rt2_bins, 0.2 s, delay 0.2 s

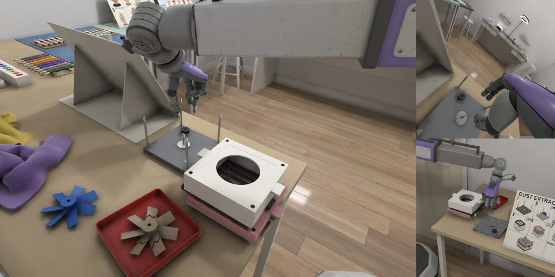R 732 42 904, -1 1 -100, -10 -100 -1, 40, tips 15 20 122, 23 75 123, 6 75 123, -9 32 78, -18 32 70. Base. Camera 391 517 1216, 40 -71 -58, -85 -52 5

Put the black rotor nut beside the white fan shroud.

0 134 121 107 128 128 128 145 128 128 128 128 128 128 128 128 128 128 128 128 128 128 128 128 128 128
